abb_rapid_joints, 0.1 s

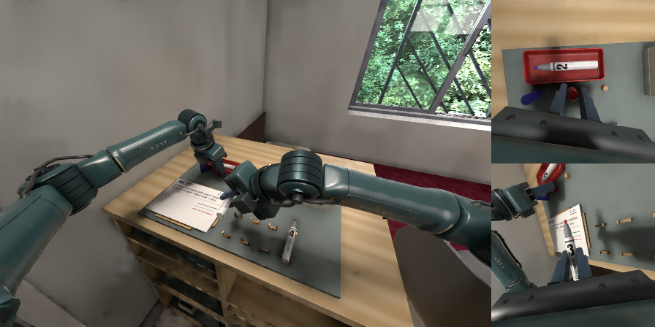R joints 79 18 -78 113 -121 61 112, 417 126 114, 32 66 -68, -12 -68 -72, 14. L joints 74 39 -66 75 -107 78 5, 625 232 43, 33 -17 -93, -47 -88 0, 24. Torso joints 257. Base. Camera 116 19 424, 81 18 -55, 22 -98 0
T_ROB_R: MoveAbsJ [78.9,17.9,-78.3,112.7,-120.9,60.6,112.2], vmax, fine, tool0;
T_ROB_R: g_MoveTo 14.4;
T_ROB_L: MoveAbsJ [74.4,38.8,-66.5,74.9,-107.3,78.1,4.5], vmax, fine, tool0;
T_ROB_L: g_MoveTo 24.3;
Set_torso [257.0];
Set_base [0.0,0.0,0.0];

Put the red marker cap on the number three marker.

T_ROB_R: MoveAbsJ [81.2,21.7,-80.5,115.7,-124.4,58.0,101.7], vmax, fine, tool0;
T_ROB_R: g_MoveTo 0.4;
T_ROB_L: MoveAbsJ [74.3,38.9,-66.5,75.0,-107.3,78.0,4.6], vmax, fine, tool0;
T_ROB_L: g_MoveTo 0.4;
Set_base [-0.1,0.0,0.0];
